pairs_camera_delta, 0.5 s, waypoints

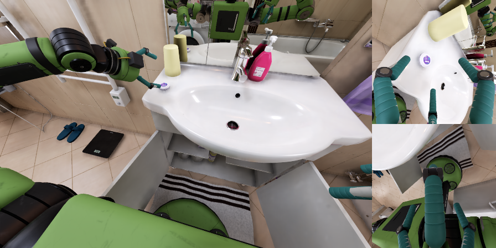R 259 111 179, -22 47 86, 96 26 10, 102. L -127 -185 461, 47 -14 87, 33 -88 -33, 102. Camera 806, 0 -64 -77

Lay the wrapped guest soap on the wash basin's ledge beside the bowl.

R: position x=+0 y=+0 z=+0 grip=+1 | L: position x=-27 y=+11 z=-54 rotation rx=-0.6 ry=+0.1 rz=+0.4
